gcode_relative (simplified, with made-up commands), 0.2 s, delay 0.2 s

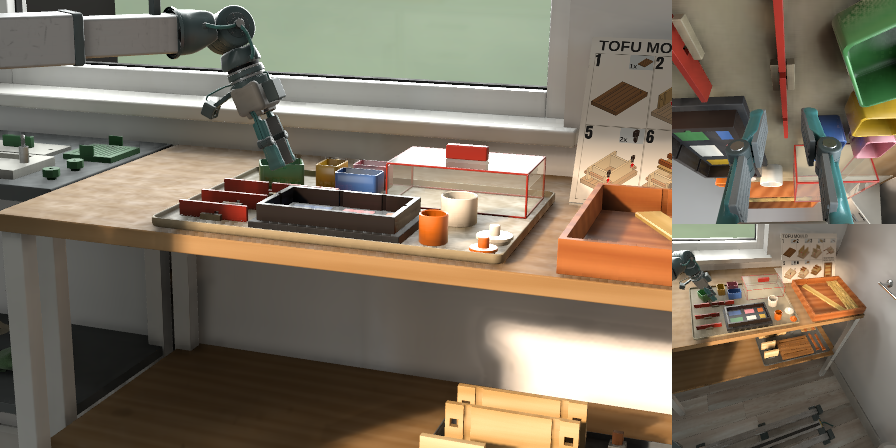R 627 -519 75, 0 -40 -92, 100 0 0, 30. Base. Camera -1052 -1285 467, 90 36 -27, 37 -93 0

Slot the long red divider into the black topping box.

G91 G1 X0.3 Y-1.0 Z-14.2
